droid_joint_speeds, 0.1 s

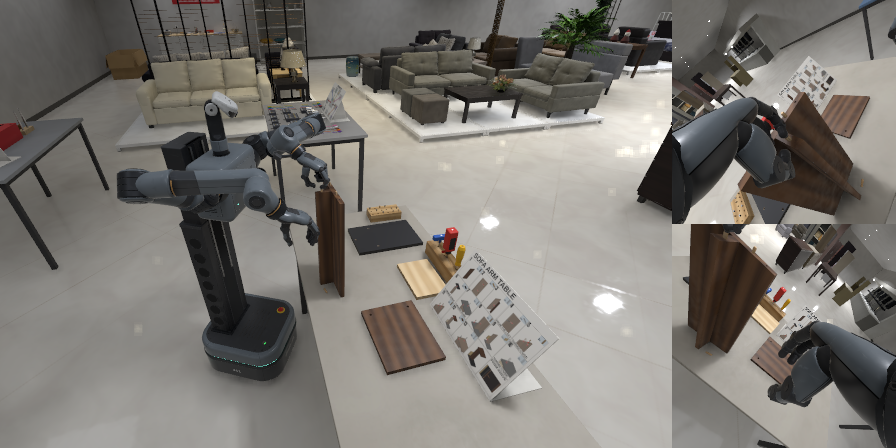R joints 27 125 -15 117 136 -51 -18, 495 -342 1158, 2 0 -100, 82 58 2, 45, tips 17 16 124, 26 78 124, 6 78 124, -15 78 121. L joints 101 47 -65 126 68 -97 97, 474 -61 1195, 15 -3 -99, -99 3 -15, 8, tips 17 -29 107, 25 -64 111, 6 -44 74, -13 -40 67. Torso joints 648. Base. Camera 831 -1157 1799, -21 80 -56, 97 25 -1

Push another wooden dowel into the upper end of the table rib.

[0.00, 0.00, 0.00, 0.00, 0.00, 0.00, 0.00, 0.53, 0.000, 0.000, 0.000, 0.000, 0.000, 0.000, 0.000, 0.000, 0.000, 0.000, 0.000, 0.000, 0.02, 0.00, 0.03, -0.03, 0.04, -0.02, -0.03, 0.90, 0.000, 0.000, 0.000, 0.000, 0.000, 0.000, 0.000, 0.000, 0.000, 0.000, 0.000, 0.000, 0.001, 0.000, 0.000, 0.00]
